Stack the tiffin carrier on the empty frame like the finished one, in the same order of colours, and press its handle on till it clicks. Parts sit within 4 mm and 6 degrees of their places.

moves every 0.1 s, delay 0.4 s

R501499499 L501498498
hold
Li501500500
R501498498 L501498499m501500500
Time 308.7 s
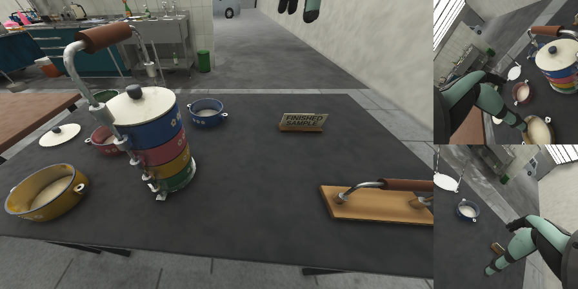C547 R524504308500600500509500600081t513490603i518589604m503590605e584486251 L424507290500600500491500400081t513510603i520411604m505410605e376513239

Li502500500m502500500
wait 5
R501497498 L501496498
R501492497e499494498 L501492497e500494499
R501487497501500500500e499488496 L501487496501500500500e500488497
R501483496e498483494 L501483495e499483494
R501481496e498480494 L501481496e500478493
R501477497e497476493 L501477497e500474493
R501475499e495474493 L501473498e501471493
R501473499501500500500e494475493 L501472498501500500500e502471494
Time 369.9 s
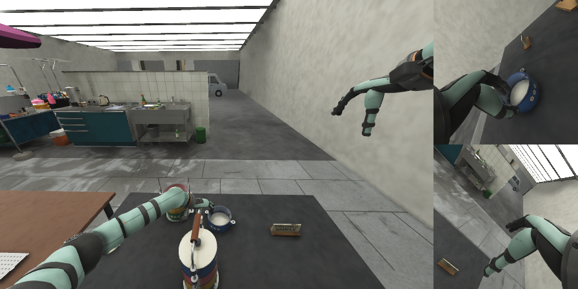C526 R580525334500598521502479598081t513490603i518589604m503590605e622532262 L488649370515599508412517455034t513484604i520438605m505437605e417597299

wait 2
L499499500
hold
L500498499
hold
L500499499
L505506501
L510514503
L511520504
L509523503
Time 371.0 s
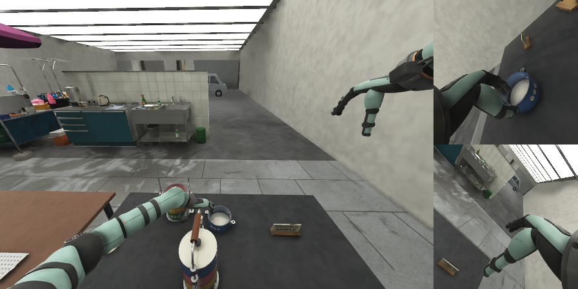C526 R580525334500598521502479598081t513490603i518589604m503590605e622532262 L488649370515598508412517455034t513484604i520438605m505437605e418597299

L505523501
L502522499
L500519498
L499514498
L499506499
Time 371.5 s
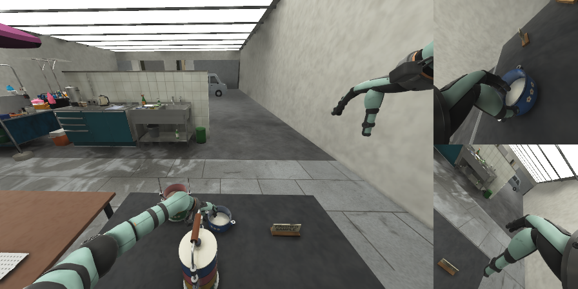C526 R580525334500598521502479598081t513490603i518589604m503590605e622532262 L492658372515599508412517455034t513484604i520438605m505437605e427601300

L499501499
hold
Lt500497500i500503500m500502500
Lt500495500i500505500m500505500
Li500505500
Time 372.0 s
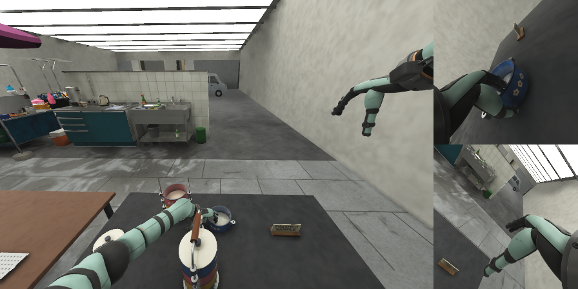C526 R580525334500598521502479598081t513490603i518589604m503590605e622532262 L493668372515598508412517455034t513484604i520438605m505437605e433605299

Lt500496500i500505500m500505500
Lt500497500i500505500m500505500
Lt500497500i500505500m500505500
Lt499497500i500505500m500505500
Lt499496500i500505500m500505500
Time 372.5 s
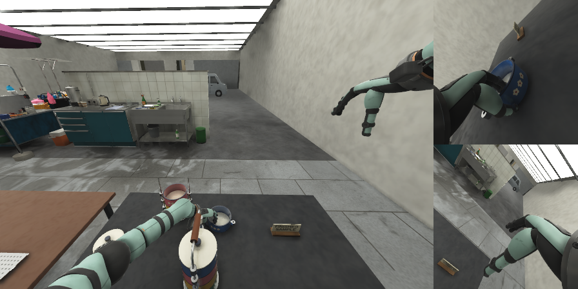C526 R580525334500598521502479598081t513490603i518589604m503590605e622532262 L493668372515599508412517455025t513480604i520442605m505442605e433605299

Li500505500m500505500
Lt500496500i500506500m500505500
Lt500501500i500506500m500505500
Li500506500m500505500
Lm500505500
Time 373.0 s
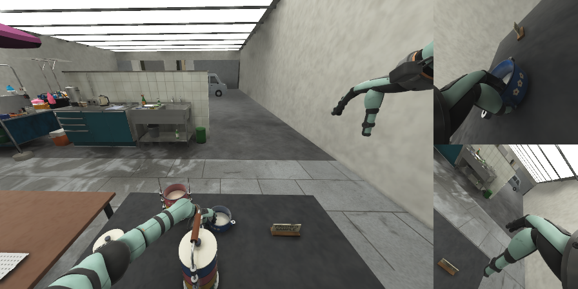C526 R580525334500598521502479598081t513490603i518589604m503590605e622532262 L493668372515599508412517455014t513476604i520449606m505449605e433605299

Lt501488497i499505497m500504497
Lt500497500i500501499m500502500
Lt500499500i501500500m500499500
Lt502486495i497509497m499507497
Lt504470485i495516492m498514491
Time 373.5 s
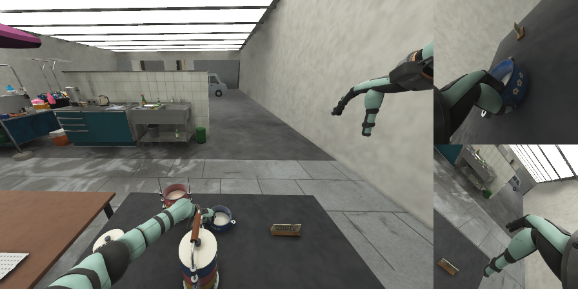C526 R580525334500598521502479598081t513490603i518589604m503590605e622532262 L493668372515599508412517455006t512476604i520457606m505456605e433605299

Lt506463477i493520489m498517488
L499495499502500497500i494519488
L499490499503500494500t506464477i493520488m498517488
L498483498504500493500
L498476498504500493500
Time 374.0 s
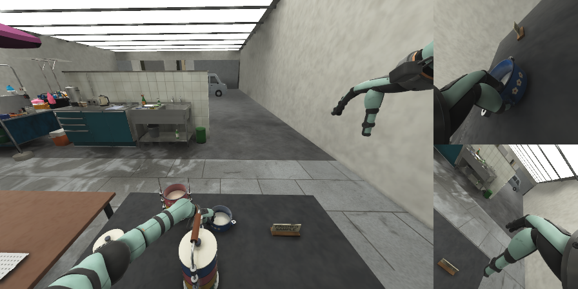C526 R580525334500598521502479598081t513490603i518589604m503590605e622532262 L492668372515599508412517455000t513469603i519460605m505460604e433605299

L498471498502500495500
L499466499
L500470499
L500478499e492489505
L500487498e496493504
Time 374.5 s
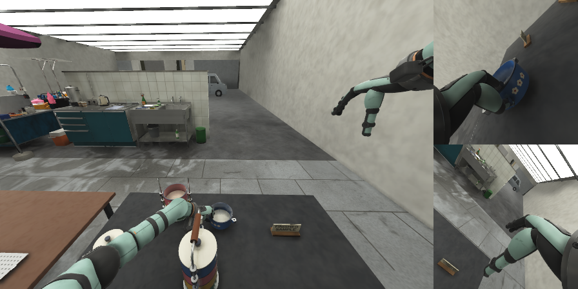C526 R580525334500598521502479598081t513490603i518589604m503590605e622532261 L492660372525596513415528456000t513468603i520460605m505460604e428606296

L500493499e499497502
hold
Lt505465478m498518487
hold
hold
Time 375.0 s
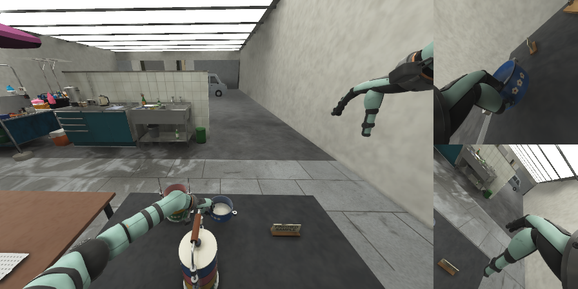C526 R580525334500598521502479598081t513490603i518589604m503590605e622533262 L493650372526596513415529456000t513468603i520460605m505460604e421601298

L497488499
L493476500
L490465502501498500500
L487457503500497500500
L485451503500497499500
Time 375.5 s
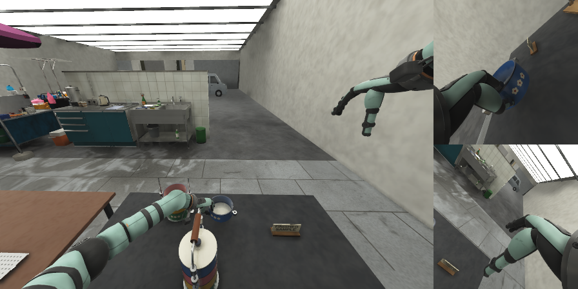C526 R580525334500598521502479598081t513490603i518589604m503590605e622532262 L492649372526596513415529456000t512468603i520460605m505460604e421601298

L484449502500496499500
L483449501500495499500
L481450500500494500500
L476452499500494500500
L471456499500493499500t506465478m497519486
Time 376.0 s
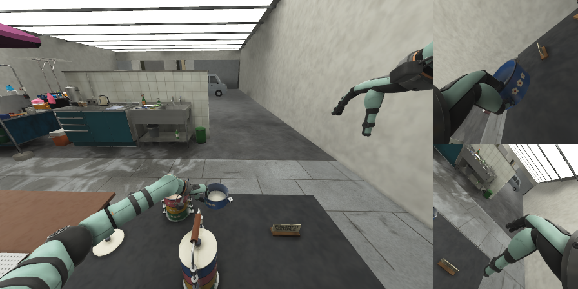C526 R580525334500598521502479598081t513490603i518589604m503590605e622532261 L487630374525596514417529453000t512468603i520461605m505460604e412592300

L463465499500492499500
L456475500500491500500
L452487503500490500500
L451498507500490500500
L452506511500490500500
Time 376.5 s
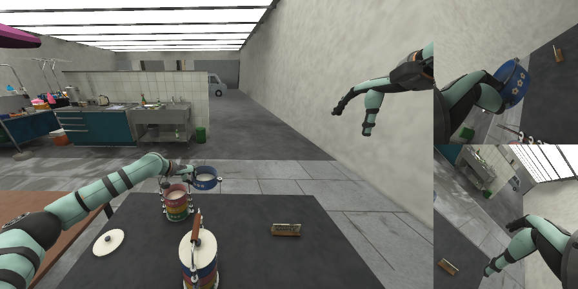C526 R580525334500598521502479598081t513490603i518589604m503590605e622532262 L473603374523596518424529442000t512468603i520461605m505460604e400577299

L457510513500489500500
L467512511500490500500
L477513508501492500500e498502498
L488510504501495500500
L496504500
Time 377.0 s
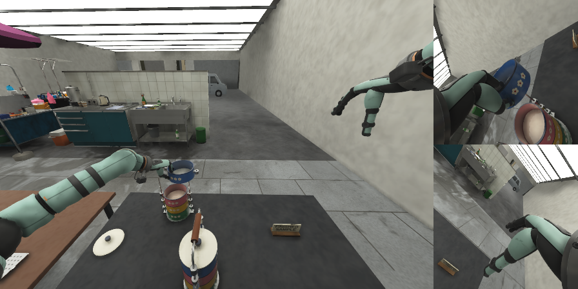C526 R580525334500598521502479598081t513490603i518589604m503590605e623533262 L449600378520596521435529430000t512469603i520461605m505460604e389573290

L500501499500499500500
L501500499
hold
hold
hold
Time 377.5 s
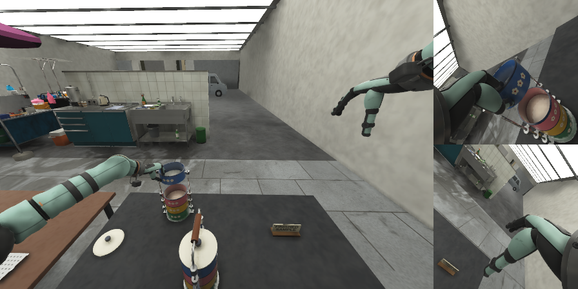C526 R580525334500598521502479598081t513490603i518589604m503590605e623533262 L438607382517596523444529423000t512469603i520461605m505460604e387574288

hold
hold
L501497498i493519489m497520485
hold
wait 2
L500504499501497500500
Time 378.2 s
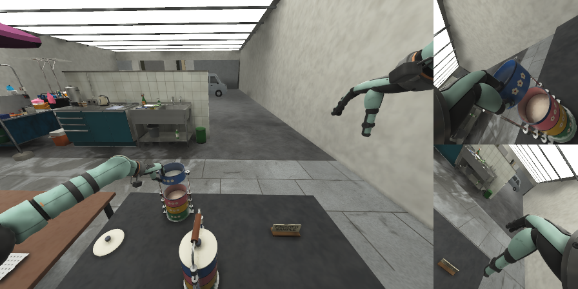C526 R580525334500598521502479598081t513490603i518589604m503590605e623533262 L438607382517596523444529422000t512469603i520461605m505460604e387574288

L501511498502494500500
L501513498501495500500
L500512498501497500500
L500512498
L500512498
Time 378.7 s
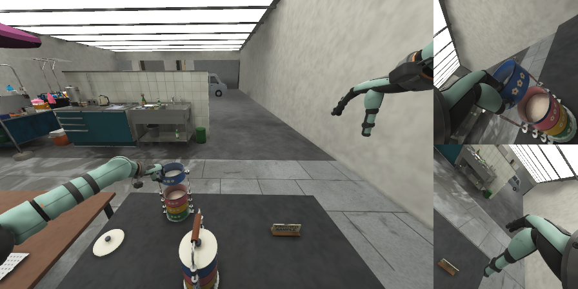C526 R580525334500598521502479598081t513490603i518589604m503590605e623533262 L438609383516596524446529421000t512469603i519461605m505460604e387574288

L500513499
L501512499
L500508498
L500503498
hold
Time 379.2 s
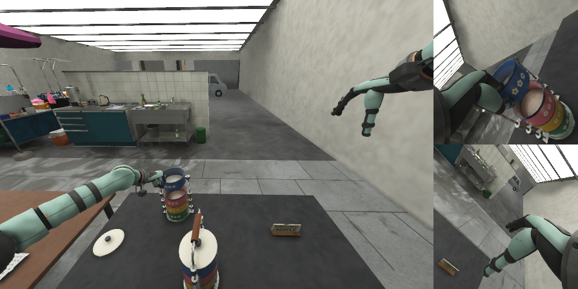C526 R580525334500598521502479598081t513490603i518589604m503590605e623533262 L438617382515595526450530419000t512469603i519461605m505460604e387578287

hold
Lt507465479i493519489m497520484
hold
L500499499500500500500
L500505499499500500500
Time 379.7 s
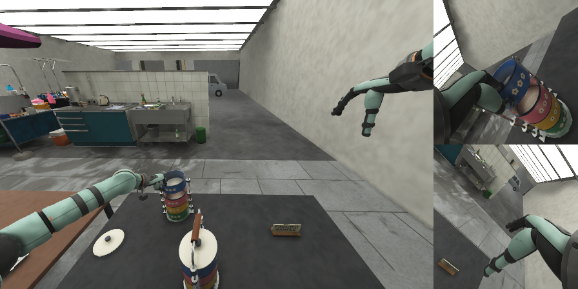C526 R580525334500598521502479598081t513490603i518589604m503590605e623533262 L438621382515595526450530419000t512469603i519461605m505460604e388580287

L500512498499500500500
L500515498499500500500
L500514499499500500500
L500511499499500500500
L500508498t505472486i495514493m498516489
